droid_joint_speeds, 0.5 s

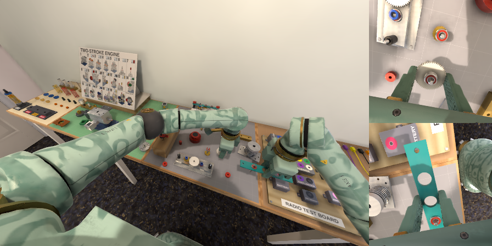R joints 50 31 -42 114 162 164 72, 440 -182 125, 0 1 -100, -100 0 0, 27. L joints 78 1 -83 68 102 -107 10, 511 -31 64, 0 1 -100, 100 0 0, 45. Torso joints 303. Base. Head 20 45. Camera 157 27 561, 66 24 -71, 34 -94 0

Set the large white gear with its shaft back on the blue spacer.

[0.00, 0.00, 0.00, 0.00, 0.00, 0.00, 0.00, 1.00, 0.09, 0.54, -0.08, 0.97, 0.23, -0.14, 0.51, 0.68, 0.000, 0.000, 0.000, 0.000, 0.00, 0.00]
